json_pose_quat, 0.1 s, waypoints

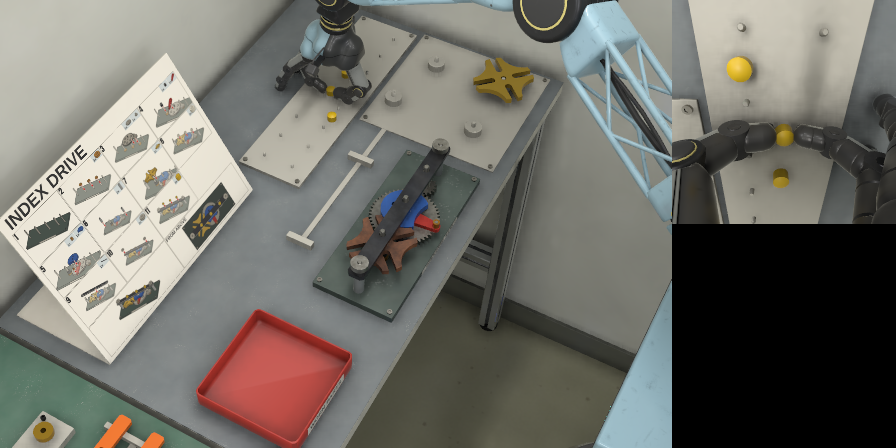R 901 -302 -2, 7 0 -100, 100 2 7, 15, tips 0 -19 157, 30 95 176, 0 19 161, -30 95 176. Base. Camera 154 940 1371, 32 -54 -78, -86 -51 0
{"arm": {"position": [0.901, -0.302, -0.002], "rotation": [0.024, 0.699, 0.714, 0.024], "gripper": 0.015, "thumb": [0.000, -0.019, 0.157], "index": [0.030, 0.095, 0.176], "middle": [0.000, 0.019, 0.161], "ring": [-0.030, 0.095, 0.176]}, "base": [0.000, 0.000, 0.000]}

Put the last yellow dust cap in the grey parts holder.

{"arm": {"position": [0.901, -0.302, -0.006], "rotation": [0.021, 0.700, 0.714, 0.021], "gripper": 0.021, "thumb": [0.000, -0.024, 0.157], "index": [0.030, 0.096, 0.175], "middle": [0.000, 0.023, 0.161], "ring": [-0.030, 0.096, 0.175]}}
